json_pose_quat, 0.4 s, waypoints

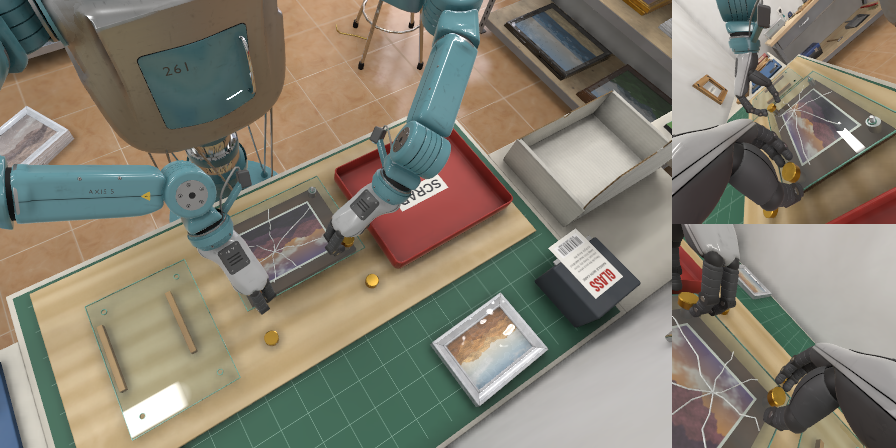R 527 -97 68, 0 0 -100, 99 11 0, 34, tips 15 22 125, 24 71 126, 6 71 126. L 527 95 67, 0 1 -100, -14 99 1, 33, tips 14 -23 124, 24 -71 125, 7 -71 125. Base. Camera 770 -130 768, -35 28 -89, 51 86 6
{"right": {"position": [0.527, -0.097, 0.068], "rotation": [0.000, -0.667, -0.745, 0.002], "gripper": 0.034, "thumb": [0.015, 0.022, 0.125], "index": [0.024, 0.071, 0.126], "middle": [0.006, 0.071, 0.126]}, "left": {"position": [0.527, 0.095, 0.067], "rotation": [0.000, -0.069, 0.998, 0.007], "gripper": 0.033, "thumb": [0.014, -0.023, 0.124], "index": [0.024, -0.071, 0.125], "middle": [0.007, -0.071, 0.125]}, "base": [0.000, 0.000, 0.000]}

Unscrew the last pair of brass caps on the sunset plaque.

{"right": {"position": [0.527, -0.096, 0.067], "rotation": [0.002, -0.910, -0.415, 0.000], "gripper": 0.035, "index": [0.024, 0.071, 0.125]}, "left": {"position": [0.527, 0.094, 0.066], "rotation": [-0.001, 0.321, 0.947, 0.005], "thumb": [0.015, -0.023, 0.124], "index": [0.024, -0.071, 0.126]}}
